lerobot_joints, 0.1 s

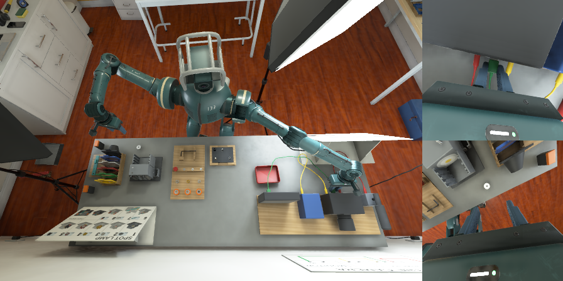R joints 4 123 13 106 127 -96 21, 340 -396 237, 0 0 -100, 0 -100 0, 60. L joints 121 50 118 41 -128 -69 -69, 341 781 58, 28 8 -96, 25 -97 0, 20. Torso joints 253. Base. Camera 641 228 1143, -36 -13 -92, -24 97 -4
{"right_j1.pos": 4.2, "right_j2.pos": 123.3, "right_j3.pos": 13.4, "right_j4.pos": 105.9, "right_j5.pos": 126.9, "right_j6.pos": -96.1, "right_j7.pos": 20.7, "right_grip.pos": 54, "left_j1.pos": 121.0, "left_j2.pos": 50.2, "left_j3.pos": 118.0, "left_j4.pos": 41.0, "left_j5.pos": -127.9, "left_j6.pos": -68.9, "left_j7.pos": -68.9, "left_grip.pos": 18, "t1.pos": 252.5, "forward.pos": 0.0, "left.pos": 0.0, "turn_left.pos": 0.0}

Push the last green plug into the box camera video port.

{"right_j1.pos": 3.9, "right_j2.pos": 123.5, "right_j3.pos": 13.5, "right_j4.pos": 105.9, "right_j5.pos": 127.0, "right_j6.pos": -96.0, "right_j7.pos": 20.7, "right_grip.pos": 54, "left_j1.pos": 119.3, "left_j2.pos": 50.8, "left_j3.pos": 119.0, "left_j4.pos": 38.6, "left_j5.pos": -127.5, "left_j6.pos": -69.3, "left_j7.pos": -67.7, "left_grip.pos": 0, "t1.pos": 252.6, "forward.pos": 0.1, "left.pos": 0.0, "turn_left.pos": 0.0}
